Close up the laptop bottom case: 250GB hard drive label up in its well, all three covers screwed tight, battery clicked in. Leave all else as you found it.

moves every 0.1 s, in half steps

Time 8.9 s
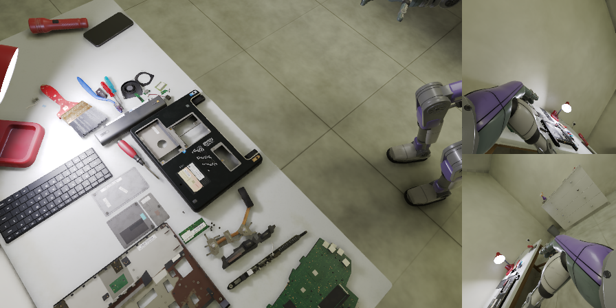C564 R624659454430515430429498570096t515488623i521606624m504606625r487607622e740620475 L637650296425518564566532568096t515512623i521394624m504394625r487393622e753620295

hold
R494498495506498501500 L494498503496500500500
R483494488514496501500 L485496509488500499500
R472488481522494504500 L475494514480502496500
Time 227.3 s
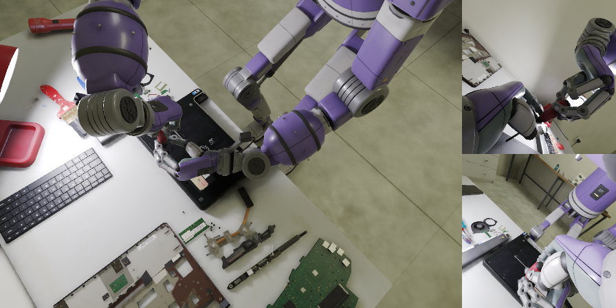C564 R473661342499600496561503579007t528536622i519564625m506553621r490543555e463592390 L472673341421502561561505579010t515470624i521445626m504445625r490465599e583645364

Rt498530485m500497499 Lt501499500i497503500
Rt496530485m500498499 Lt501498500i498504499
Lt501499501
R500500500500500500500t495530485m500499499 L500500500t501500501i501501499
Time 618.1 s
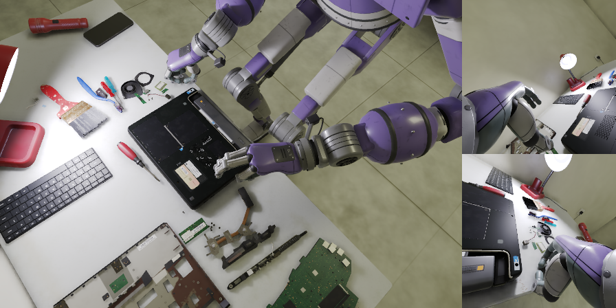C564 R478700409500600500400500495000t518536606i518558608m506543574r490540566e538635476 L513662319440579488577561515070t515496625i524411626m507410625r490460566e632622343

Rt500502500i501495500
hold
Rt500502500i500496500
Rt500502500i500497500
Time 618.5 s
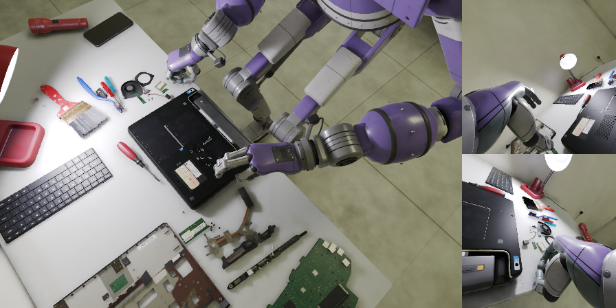C564 R478700409500600500400500495000t518537606i519554607m506543574r490540566e538635476 L513662319440579488577561515070t515496625i524411626m507410625r490460566e632622343

Rt500503500
Rt500500499i500500501
Rt500502498i500498499m500500498r500500498
Ri501497498m500500497r500500497
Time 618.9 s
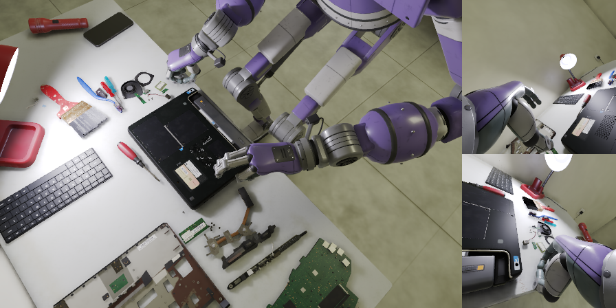C564 R478700409500600500400500495000t517538606i519553607m506543573r490540565e538635476 L513662319440579488577561515070t515496625i524411626m507410625r490460566e632622343

Rt501503499m500500497
Rm500500497r500500497
R502504500i500497499m500500497r500500497
Rm500500497
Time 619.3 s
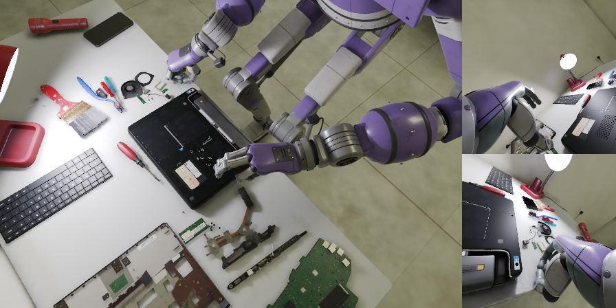C564 R478700409500600500400500495000t518538606i519553607m506543569r490541561e538635476 L513662319440579488577561515070t515496625i524411626m507410625r490460566e632622343

Rm500500497r500500497
hold
Rm500500497r500501498
R500498500
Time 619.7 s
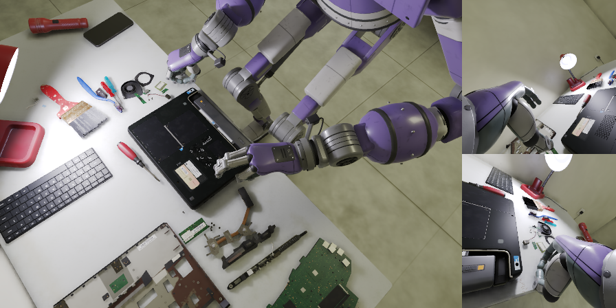C564 R478700409500600500400500495000t518538606i519552607m506544566r490541559e539635476 L513662319440579488577561515070t515496625i524411626m507410625r490460566e632622343

R502494502502500500500
R502490502i500498499m500501499r500501499
R502486500t500502499i500499500m500501501r500501500
R500482500m500500502r500500501
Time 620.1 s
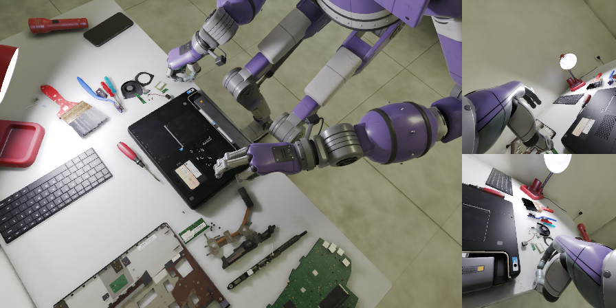C564 R479698409500600500400500495000t518538606i519552608m507544565r490542558e539634476 L513662319440579488577561515070t515496625i524411626m507410625r490460566e632622343

R500482500
R500484500i500498499m500500502r500499502
R500486500
R500492500
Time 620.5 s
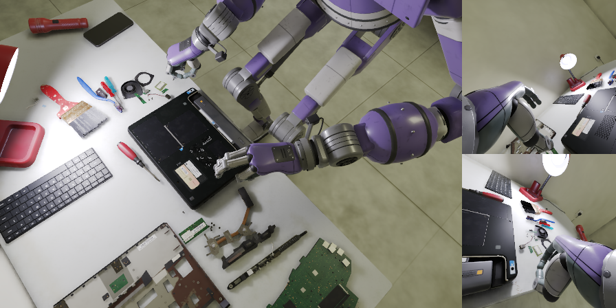C564 R479695409500600500400500495000t518538606i519552608m507544567r490541560e539634476 L513662319440579488577561515070t515496625i524411626m507410625r490460566e632622343

hold
hold
hold
R498500498503490508500
R496500498508478517500
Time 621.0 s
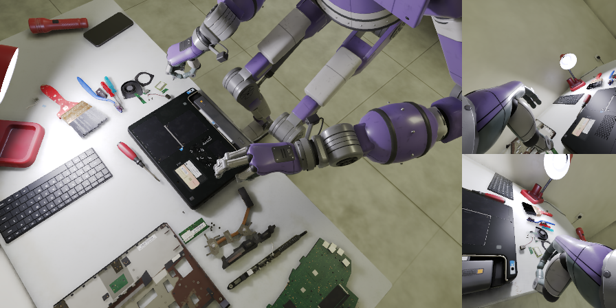C564 R478694409496600502401496490000t518538606i519552608m507544567r490541560e539634477 L513662319440579488577561515070t515496625i524411626m507410625r490460566e632622343

R494500497514468525500
R494500497515462532500e481488528
R494500497515458536500
R496500496516458536500
